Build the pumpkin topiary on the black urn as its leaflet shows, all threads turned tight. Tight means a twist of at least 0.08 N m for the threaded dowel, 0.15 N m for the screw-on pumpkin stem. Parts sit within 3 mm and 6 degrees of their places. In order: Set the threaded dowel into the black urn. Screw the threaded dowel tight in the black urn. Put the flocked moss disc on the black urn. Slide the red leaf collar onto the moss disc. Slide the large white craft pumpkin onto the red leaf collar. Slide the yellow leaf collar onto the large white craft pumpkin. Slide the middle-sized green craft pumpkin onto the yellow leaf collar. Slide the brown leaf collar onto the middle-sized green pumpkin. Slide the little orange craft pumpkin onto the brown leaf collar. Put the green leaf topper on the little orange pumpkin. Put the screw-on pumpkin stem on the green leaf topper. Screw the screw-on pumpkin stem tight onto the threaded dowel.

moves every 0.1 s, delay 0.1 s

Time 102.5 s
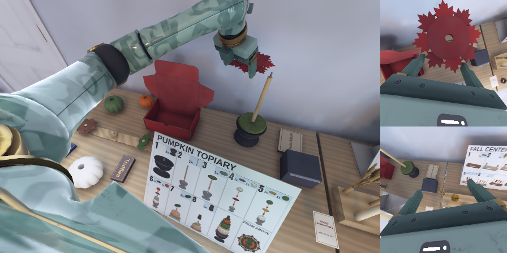C550 R651569307498577564600500503110e632540204 L545582379534589531567500426088e459556345 E533550

L533504488
L523505491
L512508496
L504512499
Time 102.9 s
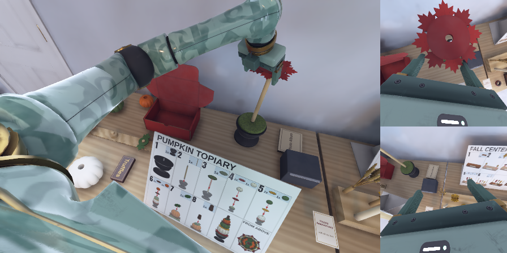C550 R651570307498577564600500503110e632540204 L560584374534589531567500426088e472556343 E533550

L500513499
L499512499
L499508499
L500504500
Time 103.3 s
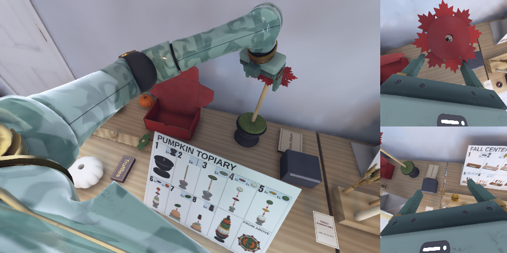C550 R651569307498577564600500503110e632540204 L561590374535588531567500426088e473559342 E533550

hold
hold
hold
L499499499
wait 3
